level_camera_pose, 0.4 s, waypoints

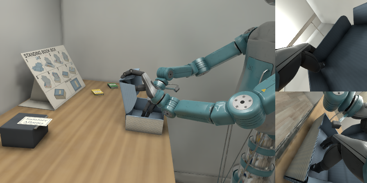R 89 422 917, -23 97 8, -39 -2 -92, 74, tips 14 3 124, 21 94 125, 4 91 125. L -35 234 816, -99 9 7, 8 98 -21, 8, tips 16 -42 121, 21 -67 126, 4 -64 126. Base. Camera 439, 3 32 95, 100 -8 0
R522605479477597508461498408074t500500500i500500500m500500500 L491558454401509507508598479008t500500500i500500500m500500500 B500500500

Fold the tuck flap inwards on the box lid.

R523608480478597509461500408071t504499501i501491501m500499500 L491556454402519506518596478018t500515503i499498499m500494499 B499500500
